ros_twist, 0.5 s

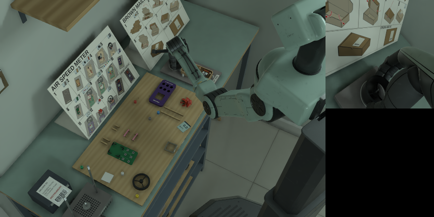R 758 -189 825, 0 -2 -100, 69 -72 1, 58, tips 20 16 148, 30 93 150, 8 93 149, -13 52 67. Base. Camera -283 667 2288, 47 -35 -81, -61 -79 -1

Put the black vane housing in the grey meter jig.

twist: {linear: {x: 0.000, y: -0.002, z: 0.001}, angular: {x: 0.17, y: -0.22, z: 0.06}}
gripper: {position: 0.043}
thumb: {thumb_x: -0.002, thumb_y: -0.001, thumb_z: 0.000}
index: {index_x: 0.000, index_y: 0.000, index_z: 0.000}
middle: {middle_x: 0.000, middle_y: 0.000, middle_z: 0.000}
ring: {ring_x: 0.000, ring_y: 0.000, ring_z: 0.000}
cmd_vel: {linear: {x: 0.000, y: 0.000}, angular: {z: 0.000}}
